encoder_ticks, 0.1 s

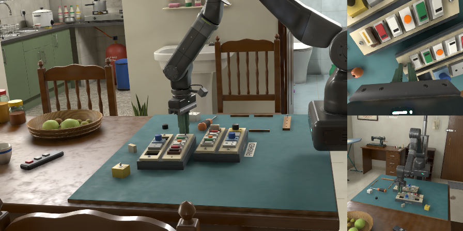R joints 6 60 82 0 38 -165, 583 -124 63, 0 0 -100, 36 93 0, 13. Torso joints 526. Base. Camera 270 1503 573, 20 -94 -26, -98 -19 -7
2120,2736,2975,2046,2481,170,13,526,0,0,2048

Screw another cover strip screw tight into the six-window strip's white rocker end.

2119,2735,2976,2046,2481,164,13,526,0,0,2048
